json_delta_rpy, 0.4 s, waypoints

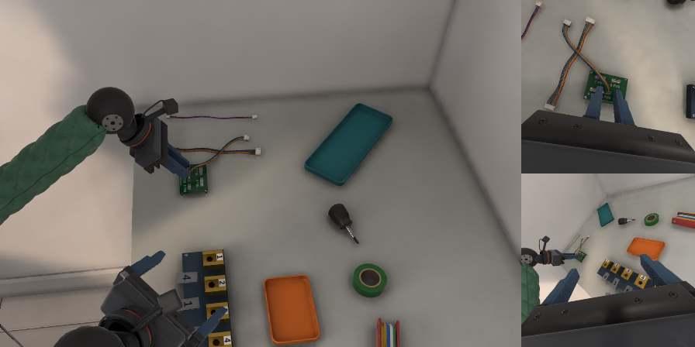R 597 -205 1008, 63 61 -48, 55 -78 -29, 110. L 658 179 845, 56 -10 -82, -18 -98 0, 20. Camera 566 -634 1715, 21 64 -74, 96 -30 1

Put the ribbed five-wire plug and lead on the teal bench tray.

{"right": {"position": {"x": -0.2, "y": -0.1, "z": 0.0}}, "left": {"position": {"x": 9.9, "y": -2.1, "z": -13.7}, "rotation": {"roll": 0.1, "pitch": 0.1, "yaw": 0.5}}}
